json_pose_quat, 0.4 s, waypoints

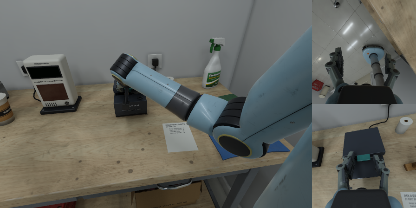R 560 -492 120, 55 -55 -63, -75 -65 -8, 52. L 614 241 227, 0 0 -100, 0 -100 0, 104. Camera 122 -72 428, 48 -68 -55, -81 -58 0
{"right": {"position": [0.560, -0.492, 0.120], "rotation": [0.143, 0.814, -0.391, 0.405], "gripper": 0.052}, "left": {"position": [0.614, 0.241, 0.227], "rotation": [0.000, -1.000, 0.000, 0.001], "gripper": 0.104}}

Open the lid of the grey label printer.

{"right": {"position": [0.561, -0.493, 0.121], "rotation": [0.134, 0.795, -0.419, 0.419]}}
